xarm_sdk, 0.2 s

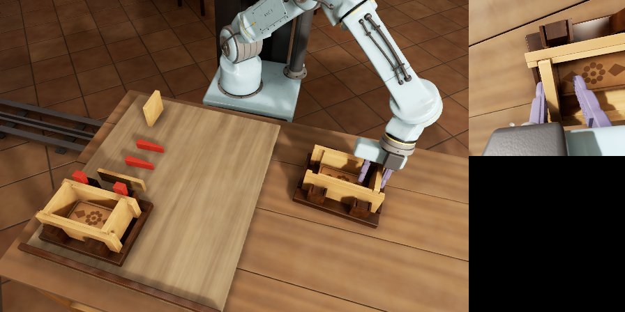R 497 439 73, 34 -5 -94, -12 -99 1, 34. Camera 987 227 689, -60 -16 -78, -26 97 0
arm.set_servo_cartesian([496.9, 439.4, 73.1, 179.7, -20.3, -6.6])
arm.set_gripper_position(402)

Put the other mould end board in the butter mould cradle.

arm.set_servo_cartesian([497.5, 440.2, 74.1, 179.7, -20.4, -6.6])
